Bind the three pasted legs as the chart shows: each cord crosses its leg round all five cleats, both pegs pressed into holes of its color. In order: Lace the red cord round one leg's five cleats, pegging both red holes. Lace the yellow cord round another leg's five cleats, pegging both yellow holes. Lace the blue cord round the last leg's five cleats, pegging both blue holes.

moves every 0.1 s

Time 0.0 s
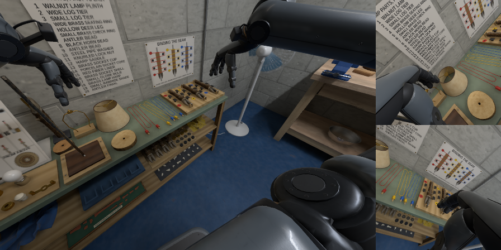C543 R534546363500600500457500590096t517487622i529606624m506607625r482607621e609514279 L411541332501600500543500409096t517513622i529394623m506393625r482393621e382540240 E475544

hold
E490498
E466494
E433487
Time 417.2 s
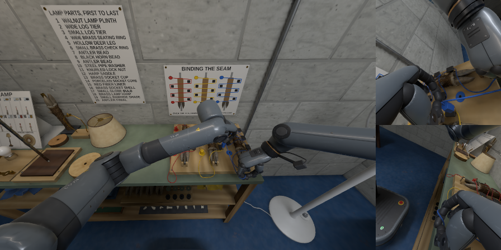C540 R560618308502598479401505512000t515542608i524549609m506545563r486543557e623526254 L544602346499599512412505452000t517461607i524451609m506455563r486457557e443584297 E500540

R500500499 L509508500509507493500
R500500498 L510509500510507492500
R500500497 L511510500509507493500
L510510500506505495500
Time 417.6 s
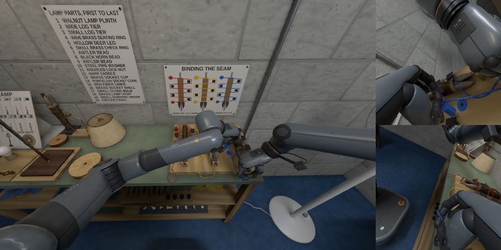C540 R560618307502598479401504512000t515542608i524549609m506545563r486543557e624526253 L549605346511596525409520463000t517461607i524451609m506455563r486457557e441589294 E500540

R500500498 L507509500504503497500
R500500498 L505507500502502498500
R500500498 L503505500501501499500
R500500498 L501503500
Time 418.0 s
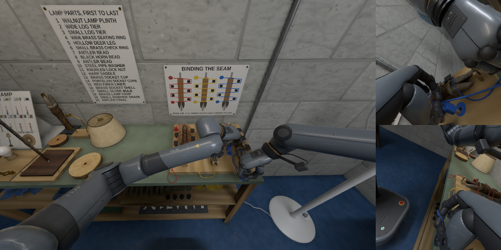C540 R560618307502598479401504512000t515542608i524549609m506545563r486543557e624526252 L551609347515595528409524467000t517461607i524451609m506455563r486457557e441591293 E500540

hold
hold
hold
L502501501
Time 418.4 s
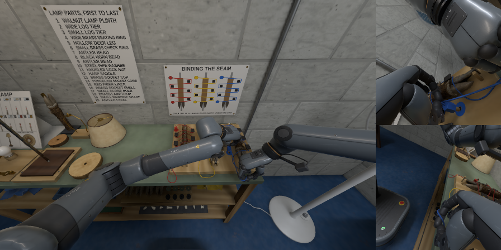C540 R560618306502598479401505512000t515542608i524549609m506545563r486543557e624526252 L551609347515595528409524467000t517461607i524451609m506455563r486457557e441591293 E500540

L503503502
L503504502
L503504502
L502503502
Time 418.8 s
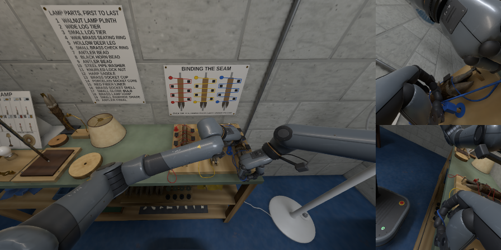C540 R560618306502598479401505512000t515542608i524549609m506545563r486543557e624526252 L552610347515595528409524467000t517461607i524451609m506455563r486457557e443591293 E500540

L502502501
L501502501
L501502501
L501502502
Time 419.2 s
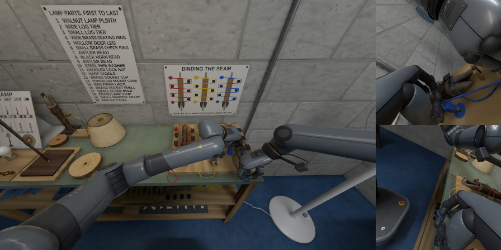C540 R560618306502598479401505512000t515542608i524549609m506545563r486543557e624526252 L553611348515595528409524467000t517461607i524451609m506455563r486457557e443591293 E500540

L501502502
L501502501
L501502500
L501502500
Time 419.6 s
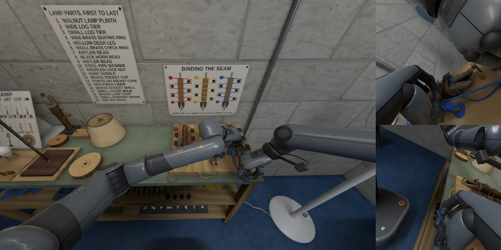C540 R560618306502598479401505512000t515542608i524549609m506545563r486543557e624526252 L554612349515595528409524467000t517461607i524451609m506455563r486457557e444591293 E500540

L500502501
L500502501
L500502500
L501502498
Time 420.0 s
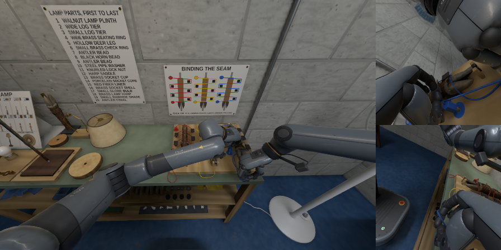C540 R560618306502598479401505512000t515542608i524549609m506545563r486543557e624526252 L554613349515595528409524467000t517461607i524451609m506455563r486457557e444591293 E500540

L501501497
L502500498
L502500499
hold
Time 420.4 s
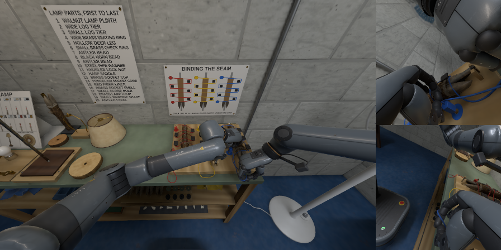C540 R560618306502598479401505512000t515542608i524549609m506545563r486543557e624526252 L555614348515595528409524467000t517461607i524451609m506455563r486457557e445592292 E500540

hold
L500500500
hold
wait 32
L499500499
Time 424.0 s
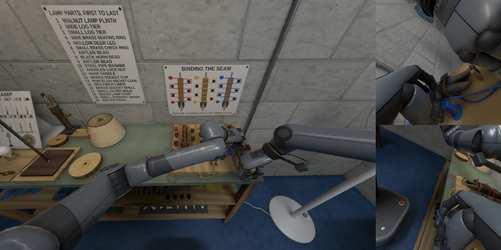C540 R560618306502598479401505512000t515542608i524549609m506545563r486543557e624526252 L555614348515595528409524467000t517461607i524451609m506455563r486457557e445592292 E500540

L498501499
L498503498
L499504498
L499505499
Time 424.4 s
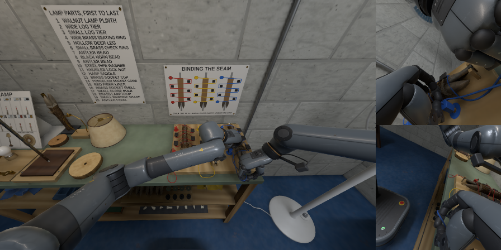C540 R560618306502598479401505512000t515542608i524549609m506545563r486543557e624526252 L554614348515595528409524467000t517461607i524451609m506455563r486457557e444592292 E500540

L499507500
L499510500
L499512501
L499514502
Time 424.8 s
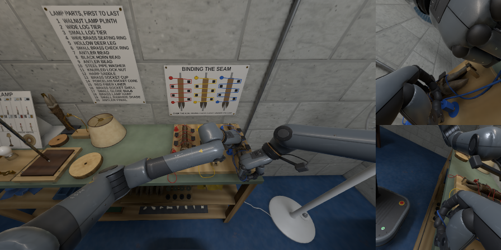C539 R560618307502598479401505512000t515542608i524549609m506545563r486543557e624526253 L554616348515595528409524467000t517461607i524450608m506455563r486457557e444593292 E500540

L499515502
L498515502
L498515502
L498515502
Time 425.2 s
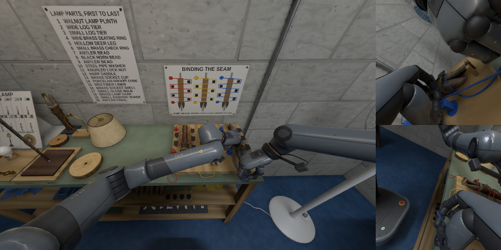C539 R560618307502598479401505512000t515542608i524549609m506545563r486543557e624526253 L554617349516595529409525468000t517460606i524450608m506455563r486457557e444593292 E500540

R501500502500500500500
hold
hold
R500501501
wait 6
L497515501
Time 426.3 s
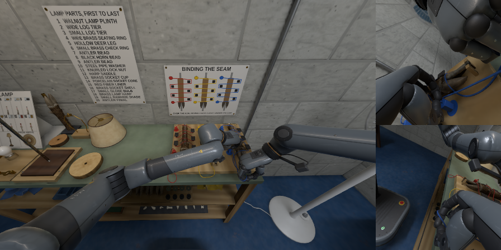C539 R560618307502598479401505512000t515542608i524549609m506545563r486543557e624526253 L554617349516595528409525468000t517460606i524450608m506455563r486457557e444593292 E500540

hold
hold
L497516501
L498516502
L499516502
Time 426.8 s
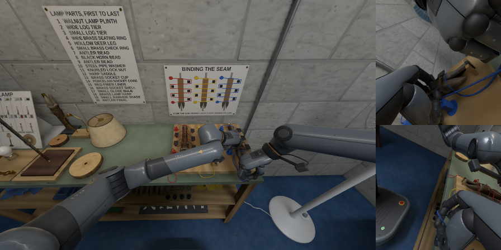C539 R560618307502598479401505512000t515542608i524549609m506545563r486543557e624526253 L554618349515595528409525468000t517460606i524449608m506455563r486457557e444594292 E500540

L500516501
L501512500
L500512499
L500513498
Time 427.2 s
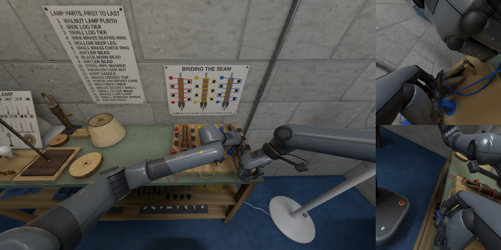C539 R560618307502598479401505512000t515542608i524549609m506545563r486543557e624526252 L554618348515595528409525467000t516460606i524450608m506455563r486457557e444594291 E500540

L499513498
L497513497
L496513498
L496513499
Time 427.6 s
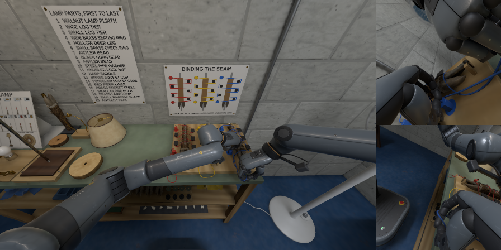C539 R560618306502598479401505512000t515542608i524549609m506545563r486543557e624526252 L554618348516595529409525468000t516459606i524449608m506455563r486457557e444594291 E500540

L497513500
L499513500
hold
hold
hold
